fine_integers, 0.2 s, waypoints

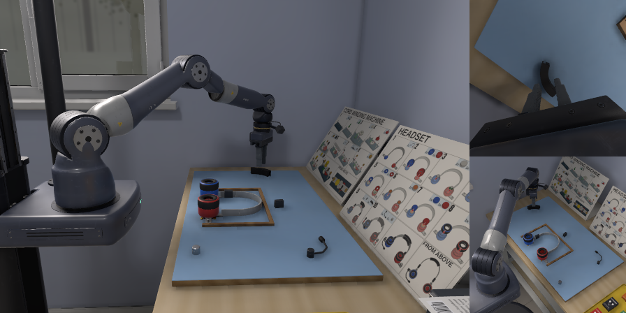R 569 404 66, -1 -1 -100, -51 -86 1, 29. Base. Camera 396 -834 409, 6 97 -25, 100 -6 1
56894,40398,6633,30215,-8237,-93,2911,0,0,0

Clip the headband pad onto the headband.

57222,40880,6458,30196,-8536,-52,2911,5,8,6
